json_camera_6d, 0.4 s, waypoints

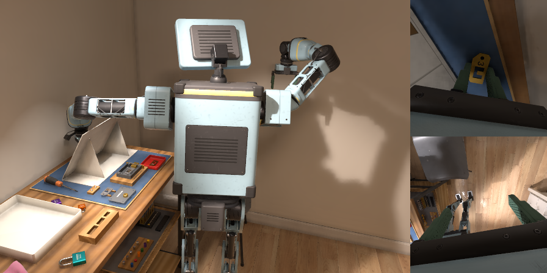R 426 -270 1813, -3 91 40, 100 4 -1, 110. L -668 101 1841, -3 91 40, -62 -34 71, 30. Base. Camera 1728, 3 -91 -40
{"right": {"position": [0.426, -0.270, 1.813], "rotation": [0.030, -0.402, 0.915, 0.999, 0.042, -0.015], "gripper": 0.110}, "left": {"position": [-0.668, 0.101, 1.841], "rotation": [-0.785, 0.226, -0.578, -0.619, -0.336, 0.710], "gripper": 0.030}, "base": [0.000, 0.000, 0.000]}

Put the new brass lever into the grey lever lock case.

{"right": {"position": [0.426, -0.270, 1.813], "rotation": [0.030, -0.402, 0.915, 0.999, 0.042, -0.014], "gripper": 0.110}, "left": {"position": [-0.668, 0.093, 1.837], "rotation": [-0.784, 0.226, -0.578, -0.619, -0.335, 0.710], "gripper": 0.000}, "base": [0.000, 0.000, 0.000]}
